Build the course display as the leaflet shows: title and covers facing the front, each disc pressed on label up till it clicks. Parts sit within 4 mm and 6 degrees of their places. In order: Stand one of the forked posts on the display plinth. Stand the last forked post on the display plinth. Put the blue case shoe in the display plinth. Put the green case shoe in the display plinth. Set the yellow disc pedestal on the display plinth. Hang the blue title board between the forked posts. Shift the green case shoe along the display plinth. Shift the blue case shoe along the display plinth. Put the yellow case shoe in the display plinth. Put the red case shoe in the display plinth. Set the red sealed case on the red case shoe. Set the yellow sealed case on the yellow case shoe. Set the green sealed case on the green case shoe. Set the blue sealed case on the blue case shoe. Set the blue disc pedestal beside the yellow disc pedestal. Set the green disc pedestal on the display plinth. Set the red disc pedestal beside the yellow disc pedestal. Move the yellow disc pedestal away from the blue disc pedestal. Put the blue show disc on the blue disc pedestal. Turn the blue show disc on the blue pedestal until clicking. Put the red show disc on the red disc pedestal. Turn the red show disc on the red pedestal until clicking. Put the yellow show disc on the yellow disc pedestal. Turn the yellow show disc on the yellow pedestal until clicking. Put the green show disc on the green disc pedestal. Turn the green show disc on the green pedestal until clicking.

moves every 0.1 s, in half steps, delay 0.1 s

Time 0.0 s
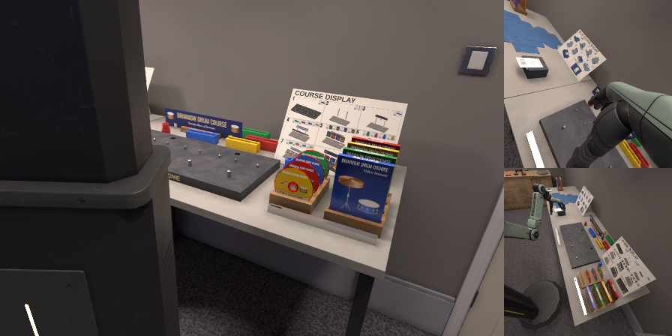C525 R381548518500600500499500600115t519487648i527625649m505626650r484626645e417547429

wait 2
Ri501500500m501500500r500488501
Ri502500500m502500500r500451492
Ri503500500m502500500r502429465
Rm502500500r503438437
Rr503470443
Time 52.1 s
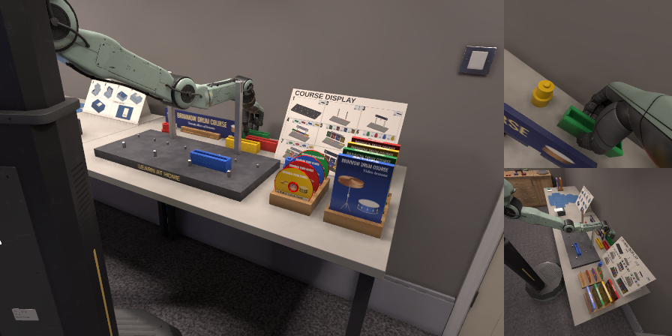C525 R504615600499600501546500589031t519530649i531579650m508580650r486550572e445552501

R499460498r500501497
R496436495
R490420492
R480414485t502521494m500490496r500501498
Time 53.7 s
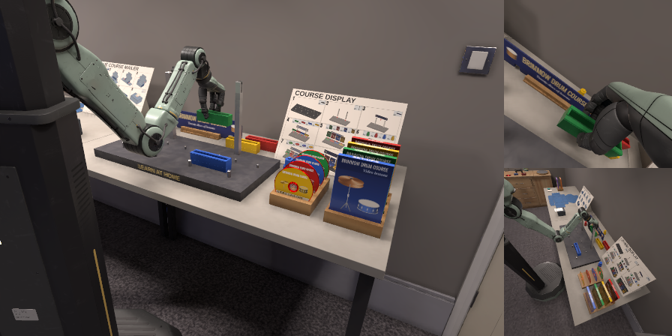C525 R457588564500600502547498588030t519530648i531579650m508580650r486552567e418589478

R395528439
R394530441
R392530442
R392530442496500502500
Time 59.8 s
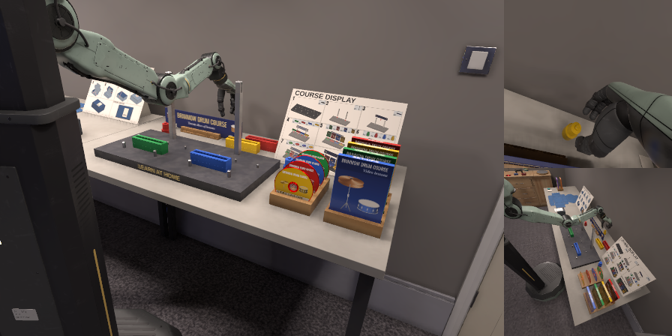C525 R479598614499600499568501573048t519523649i531590650m508589650r486548579e428552510

R499524503
R498516501
hold
R498502501500502500500
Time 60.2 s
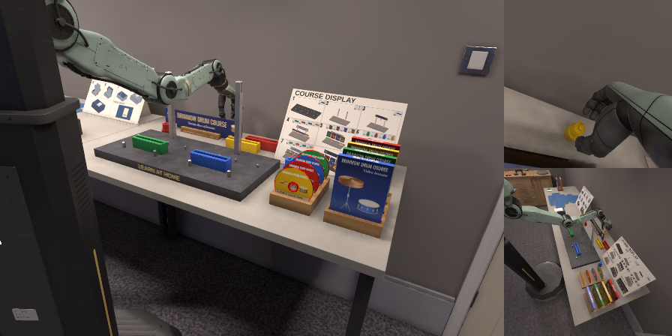C525 R479603614500600500568500574048t519523649i531590650m508589650r486548579e428552510

hold
hold
hold
R499512498t500503500i500496500m500496500
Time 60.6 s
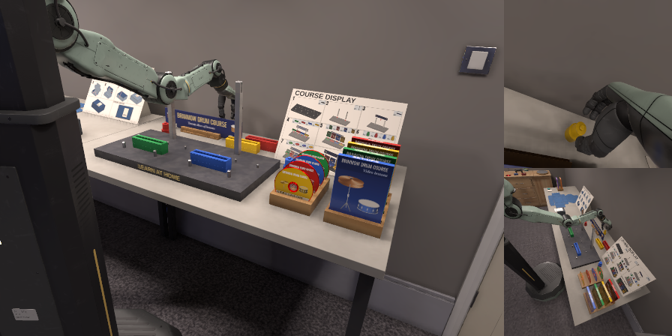C525 R479603614500600500568500573048t519523649i531590650m508589650r486548579e428552510

R498524496499498498500t500505500i500494500m500494500
R499530498
R498528501t500504500i500494500m500494500
R500524500t500504500i500494500m500494500
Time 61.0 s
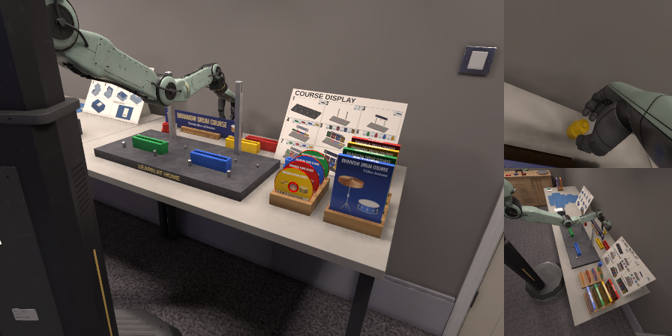C525 R479608614500600500568500574038t519527649i531584650m508584650r486548579e427553510

R500520500i500494500m500494500
Rt500504500i500494500m500494500
Rt500504500i500494500m500494500
Rt500504500i500494500m500494500
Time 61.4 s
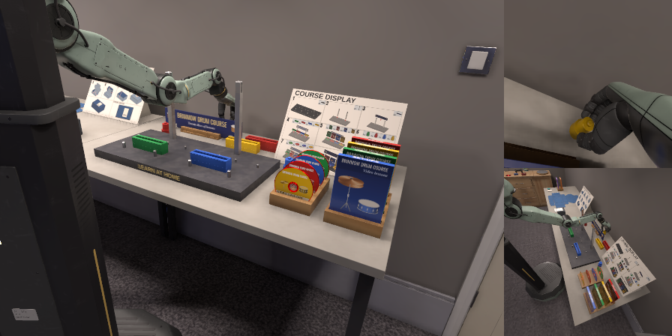C525 R479611614500600500568500573027t520531649i531577650m508577650r486548579e427553510

Rt500501500i500494500m500494500
Rt500504499i499498499m500497498
Rt501511497i499496498m499496497r500501498
Rt502519495i498494497m499494496r500500496
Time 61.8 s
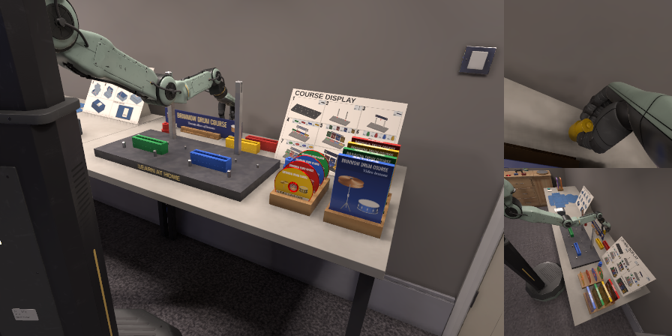C525 R479611614500600500568500573023t520531649i531573650m509573650r486548579e427553510

Rt501519495i499492498m499492497
R500496500r500500497
R500480500m500491497r500500497
R499460498i498491497r500500497
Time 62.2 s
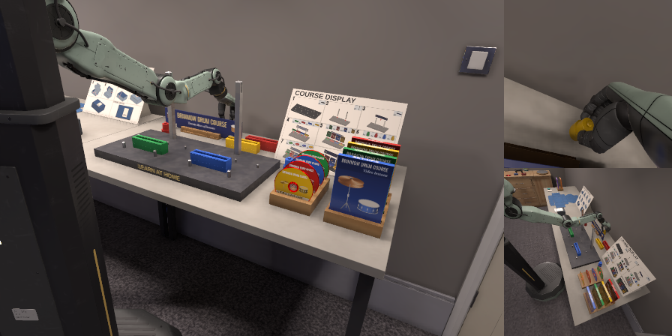C525 R479611614500600500568500573021t520534648i531573650m508573650r486549575e427553510

R497436495r500501497
R498416490r500501497
R494406478499498503500
R490408465r500501497
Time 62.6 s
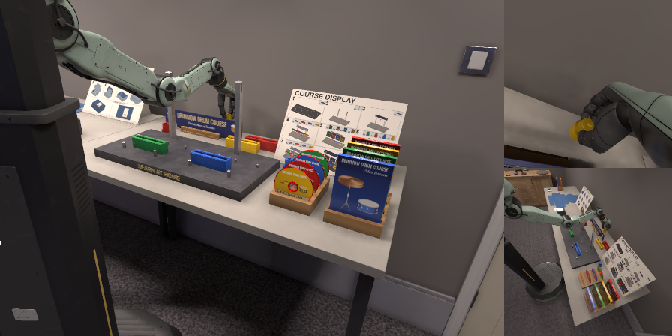C525 R478595613501600500568500574021t520533648i531573650m508573650r486549571e427554509

R485428452499496503500
R481452440499494503500
R477480427498494505500r500501498
R475498417496494506500
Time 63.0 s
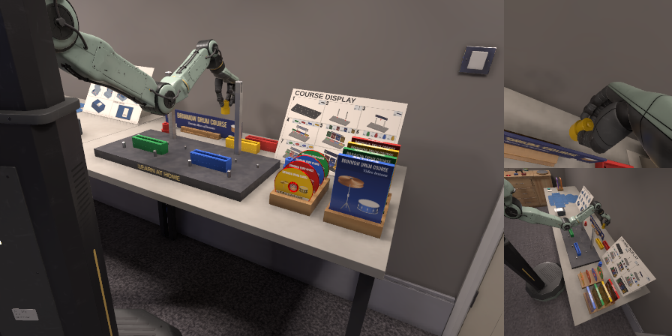C525 R475582601499600501565500576020t520533648i531573650m508573650r486550569e427564503

R470510406496492506500
R466516399497490503500
R464522393499490503500
R460524390498492501500
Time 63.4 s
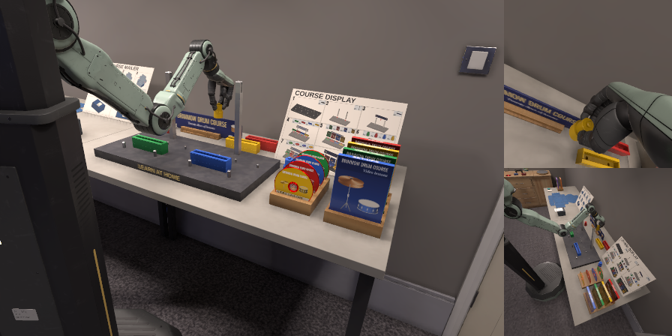C525 R468584580497600501560501580020t520533648i531573650m508573650r486551567e423580489

R458526390499492498500
R453528388499492498500
R450528387499492498500
R448528387497492499500
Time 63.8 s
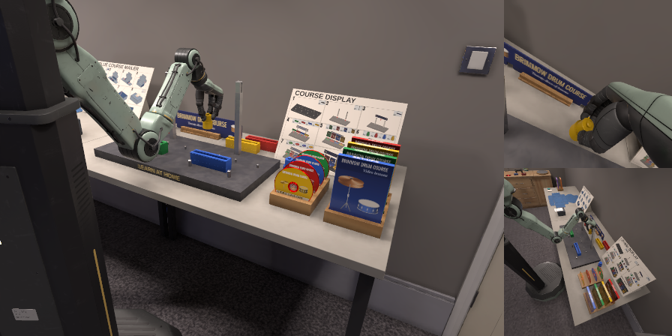C525 R458589556499600502556498583020t520533648i531573650m508573650r486551567e415594470

R446528388496490500500
R446528388496490502500
R450528396496492502500
R455524408496494500500
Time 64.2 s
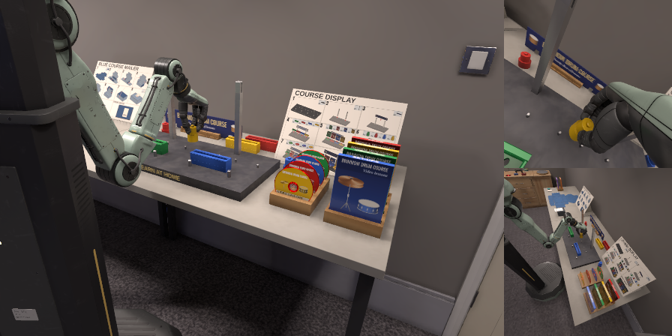C525 R446595532500600502550498586020t520533648i531573650m508573650r486551567e405603450

R466522427496496500500
R477522449496496502500
R485518472
R493514490
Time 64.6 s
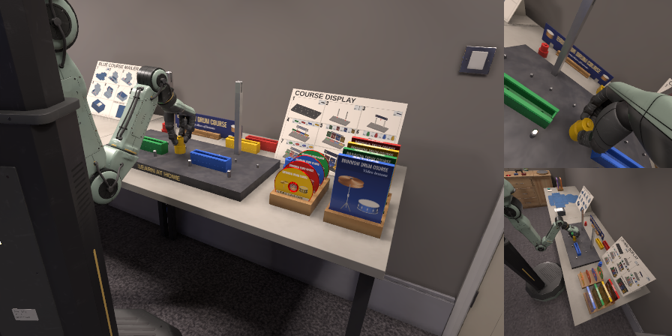C525 R440600518501600501547499588020t520533648i531573650m508573650r486551567e398606438

R499510498
R500504500498500501500t500517495r500501500
hold
hold
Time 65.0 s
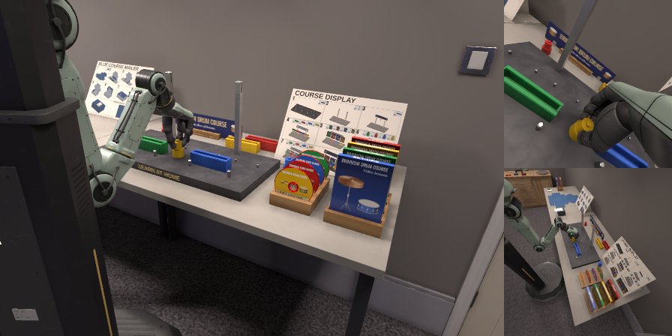C525 R439601517500600500547500588020t520533648i531573650m508573650r486552567e398606438

hold
R502502504502500499500
R503504505504500498500
R502510504504500498500
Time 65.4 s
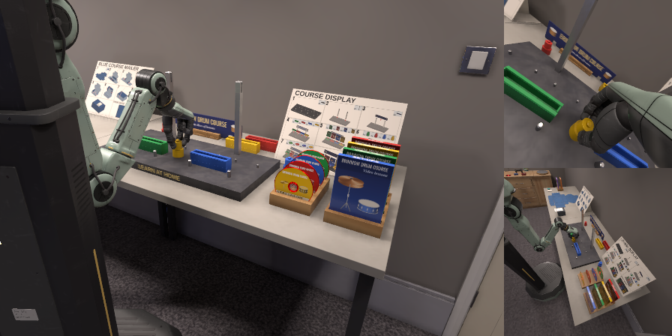C525 R439601517500600501547499588020t520533648i531573650m508573650r486552567e398606437

R500514500
R499510498
hold
hold
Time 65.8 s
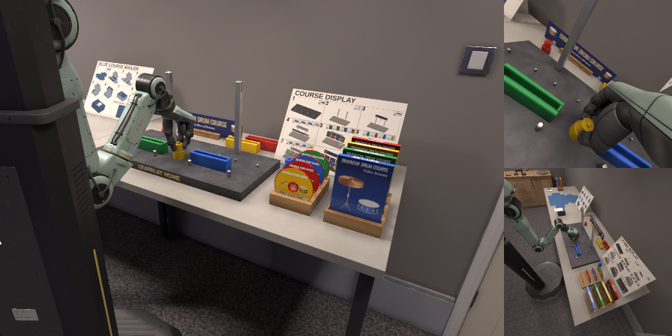C525 R439603518501600502547498588020t520533648i531573650m508573650r486552567e396606435

R500500500t500513497i499494498m500494497
R500498500t500504499i500498499m500498499
Rt500499500i500501500m500501500
R500498500
R500496500t500499500i500501500m500501500
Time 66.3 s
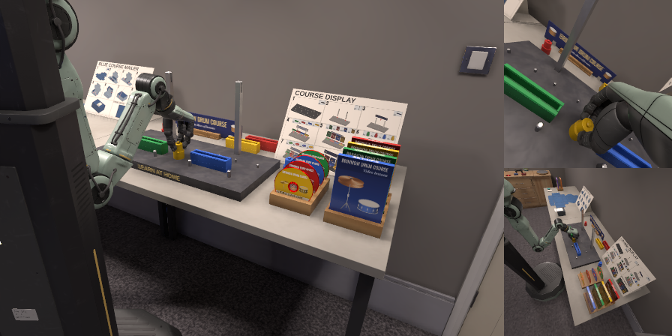C525 R439603518501600502547498588024t519532648i531574650m508575650r486552567e396606435

R500494500i500501500m500501500
R500488500t500497500i500503500m500503500
R500480500t500493500i499509500m500509500r500498503
R500472500t500490500i500512500m500512500r500497507
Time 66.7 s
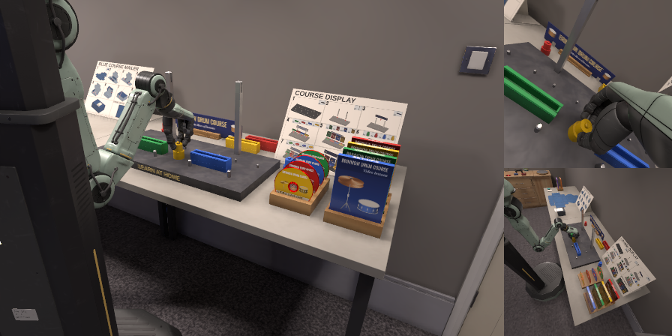C525 R439600518501600502547498588030t519529648i531578650m508578650r486552568e398606437

R502464504t500494500r500497509
R505458520501500497500t500498500i500505500m500504499r500498508
R509456538502500495500t500502501r500499506
R513452562502500490500
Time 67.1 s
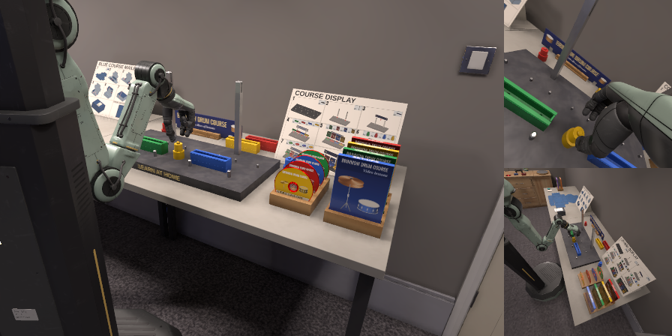C525 R441592522503600503547496588045t519523649i531587650m508587650r486548578e403604446

R519448584502500486500t500502500
R522448596501500484500
R523448602501500482500
R523446606495496480500
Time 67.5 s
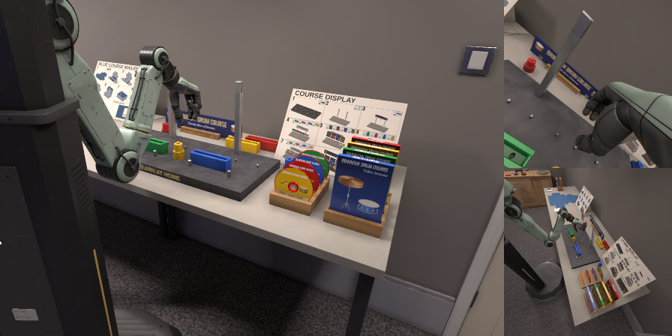C525 R446580542515599503547490588043t519525649i531587650m508587649r486548579e409597467

R523448606487494477500
R521452603478492475500
R517460598470490474500
R509472595470492474500
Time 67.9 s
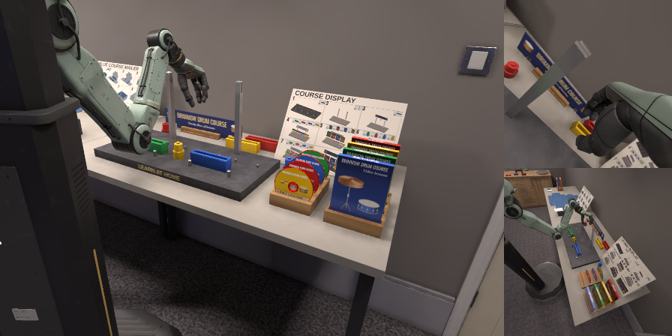C525 R451570564531594488540498592043t519525649i531587650m508587649r486548579e410582491

R501488592475494474500
R492504592480498476500
R486518594487502477500
R485528591494504478500
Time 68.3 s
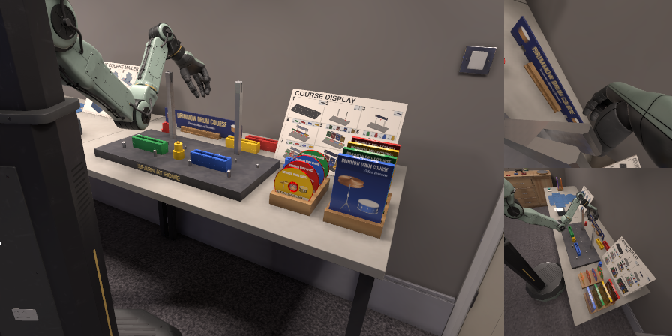C525 R451569584546584472540507591043t519525649i531587650m508587649r486548579e405570505

R483536587500504480500
R483540578503504483500
R484544569502504486500
R486550561503502488500
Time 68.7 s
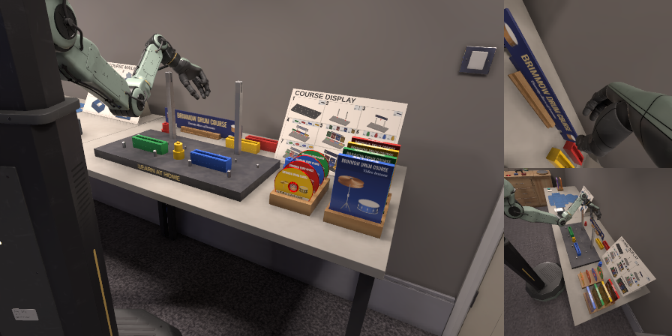C525 R448577601555577469545504589043t519525649i531587650m508587649r486548579e399562512

R490554549504502489500
R492556535504502494500
R497550521503500497500
R500542509
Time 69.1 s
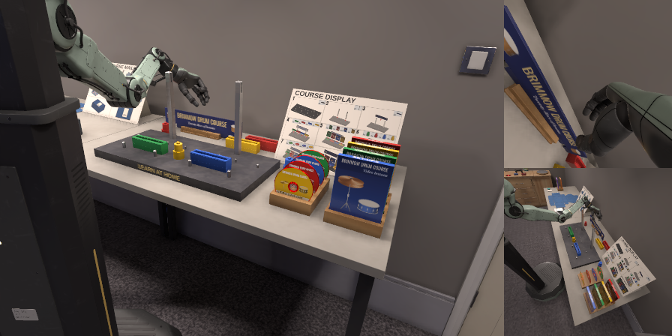C525 R446587609559574468548500588043t519525649i531587650m508587649r486548579e396557515

R501530502
R500518500
hold
hold
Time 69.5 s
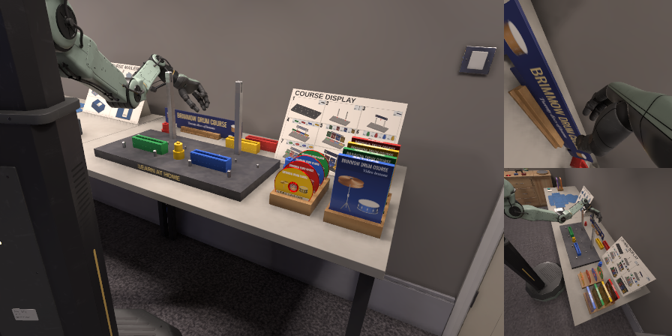C525 R446591610559574469547500588043t519525649i531587650m508587649r486548579e396558514

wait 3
R500502500t500502500i500497500m500498500
R500506500t500505500i500494500m500496500
R502506499
R502506499t500504500i500494500m500496500
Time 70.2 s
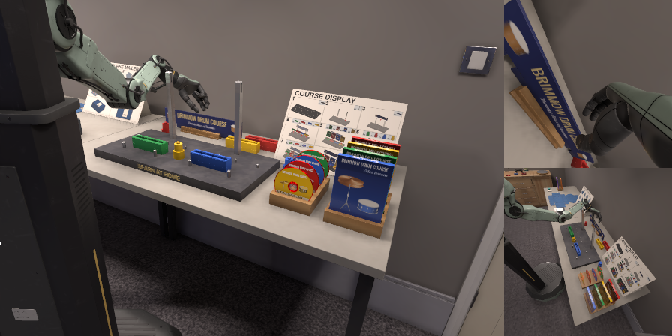C525 R446592610559575469547500588037t520528649i531583650m508584649r486548579e396559514

R500506500t500504500i500494500m500496500
R500508500497500499500t500504500i500494500m500496500
R500518500t500504500i500494500m500496501
R500528500500500500500t500504500i500494500m500496501
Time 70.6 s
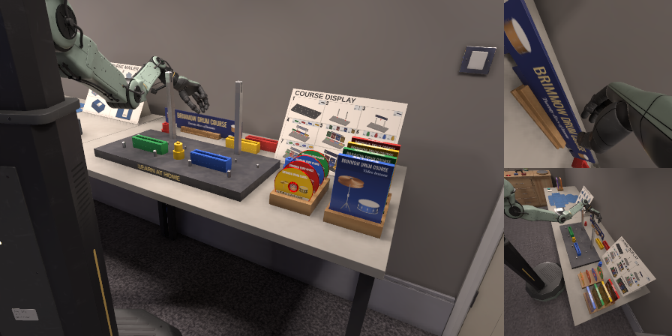C525 R446594610559574468547500588026t520533649i531576650m508580649r486548579e396558514

R500534500t500504500i500494500m500495500
R500536500t500504500i500494500m500494500
R499532498t500504500i500494500m500494500
R500524500t500504500i500494500m500495500
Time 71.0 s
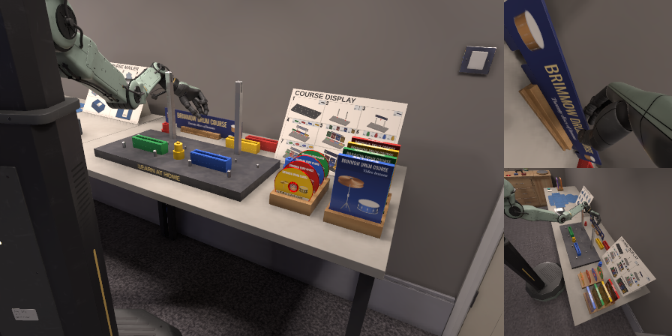C525 R446602610559574468547500588015t520537649i531569650m508574650r486548579e396559514

R500514500t500505500i500493500m500494500
Rt500505500m500494500
Rt499505500i500497499m500494500
Rt500501500i500497499m500497500
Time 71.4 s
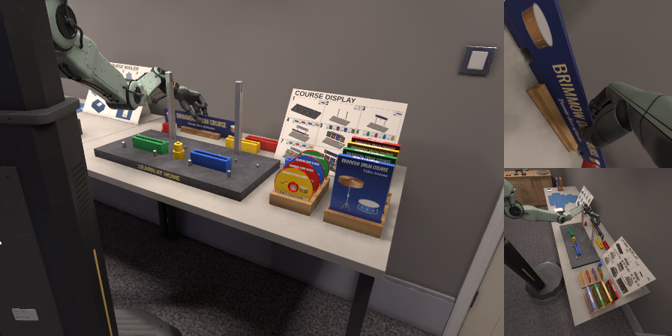C525 R446604610559574468547500588005t520541649i531564651m508567650r486548579e396559514

Rt500509497i498493497m500497497r500501499
Rt502516494i497488496m499494496r500500497
Rt502523491i496486494m499492495r500500496
Rt502521492r500500496
